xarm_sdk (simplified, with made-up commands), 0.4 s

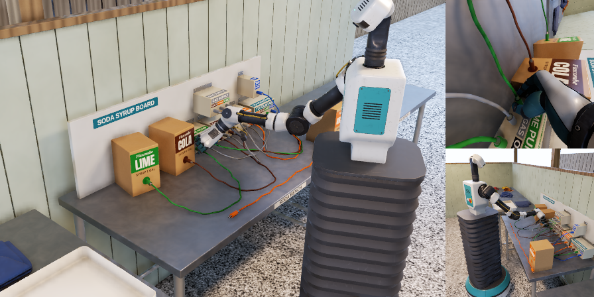R 649 -360 57, 53 -37 -76, 42 90 -14, 10, tips 15 29 124, 15 65 125, 6 43 71, -10 41 64, -22 40 58. Base. Camera 126 1572 1053, 19 -88 -44, -98 -22 1
arm.set_servo_cartesian([648.5, -360.1, 57.3, -169.4, 39.2, 161.8])
arm.set_gripper_position(90)
arm.move_thumb(14.9, 29.1, 123.9)
arm.move_index(15.1, 65.2, 125.3)
arm.move_middle(6.3, 43.4, 71.2)
arm.move_ring(-9.8, 40.5, 64.0)
arm.move_little(-21.7, 39.7, 57.9)
base.move(0.0, 0.0, 0.0)

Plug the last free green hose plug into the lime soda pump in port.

arm.set_servo_cartesian([641.1, -354.8, 57.5, -169.8, 39.4, 159.6])
arm.set_gripper_position(86)
arm.move_thumb(15.0, 28.4, 123.9)
arm.move_index(15.1, 64.7, 125.3)
arm.move_middle(6.1, 43.1, 73.8)
arm.move_ring(-9.8, 40.6, 65.8)
arm.move_little(-21.4, 39.5, 58.8)
base.move(0.1, 0.1, 0.0)
